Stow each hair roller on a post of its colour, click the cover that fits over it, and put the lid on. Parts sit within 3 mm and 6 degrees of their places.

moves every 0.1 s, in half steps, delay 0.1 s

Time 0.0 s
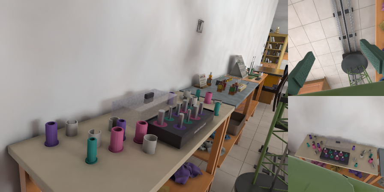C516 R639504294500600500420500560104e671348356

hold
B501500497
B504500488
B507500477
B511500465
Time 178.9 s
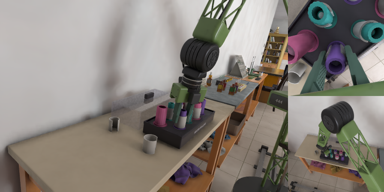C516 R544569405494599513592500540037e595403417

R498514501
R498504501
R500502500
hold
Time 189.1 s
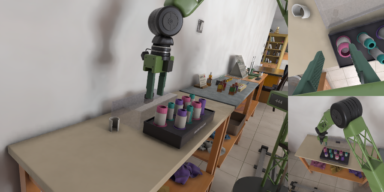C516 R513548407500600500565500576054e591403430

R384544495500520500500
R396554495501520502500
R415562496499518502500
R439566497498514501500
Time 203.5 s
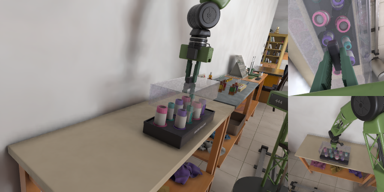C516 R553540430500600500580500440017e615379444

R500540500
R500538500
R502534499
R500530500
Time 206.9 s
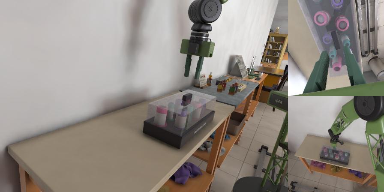C516 R553533430500600500580500440032e620376445

hold
hold
hold
hold
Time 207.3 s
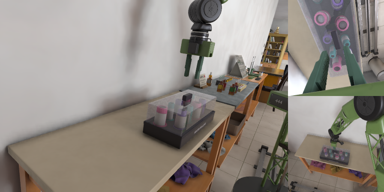C516 R553533430500600500580500440032e619376445

hold
hold
hold
hold
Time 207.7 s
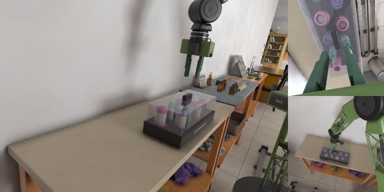C516 R553533430500600500580500440032e619376445

done
